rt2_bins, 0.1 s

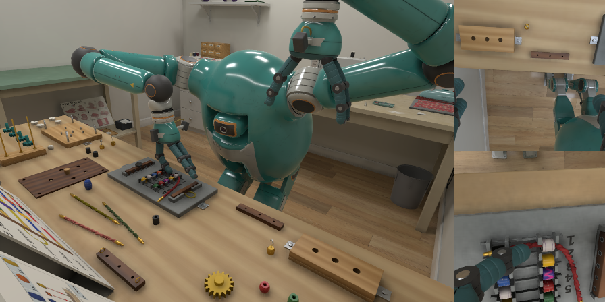R 363 -36 34, 0 14 -99, 1 99 14, 84, tips 0 -8 143, 12 82 143, -12 104 128. L 340 322 294, 0 0 -100, 0 -100 0, 126, tips 0 75 145, 12 -74 147, -12 -74 147. Base. Camera 851 517 434, -73 -54 -42, -60 80 4

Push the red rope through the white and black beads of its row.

0 128 129 132 128 128 128 83 128 128 128 128 128 128 128 128 128 128 128 128 128 128 128 0 128 128 128 128 128 128 128 128 128 128 128 128
